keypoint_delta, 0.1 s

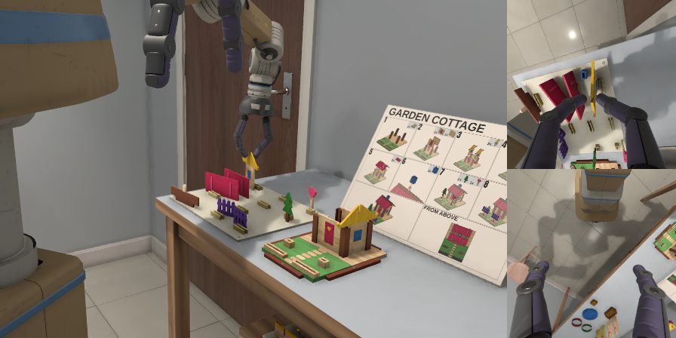R -43 31 436, 0 100 0, 34 0 94, 126, tips 0 -74 146, 0 74 147. L 1 320 1273, -11 99 -5, 92 12 37, 13, tips 0 15 146, 0 -15 147. Base. Camera 417, 1 28 96, 100 -3 0

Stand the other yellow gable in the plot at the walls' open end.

L500515500496498499505500502i500500500 B500500500
